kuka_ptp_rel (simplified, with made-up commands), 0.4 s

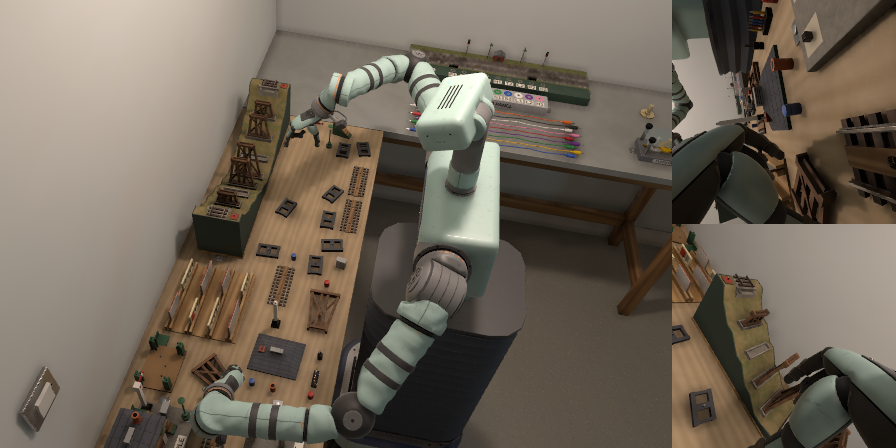R joints 44 82 -27 130 94 -86 69, 429 -261 231, 0 0 -100, 97 26 0, 49, tips 13 -3 104, 12 82 105, 5 36 62. L joints 25 52 -11 66 141 -104 -117, 483 365 32, 58 -40 -71, 58 82 0, 49, tips 13 3 104, 13 -81 105, 5 -37 62. Torso joints 296. Base. Camera 188 978 1394, 6 -64 -76, -98 -18 7

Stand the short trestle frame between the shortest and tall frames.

L: PTP_REL {A1 0.00, A2 -1.85, A3 -0.08, A4 -2.86, A5 -1.44, A6 0.05, A7 -2.68}
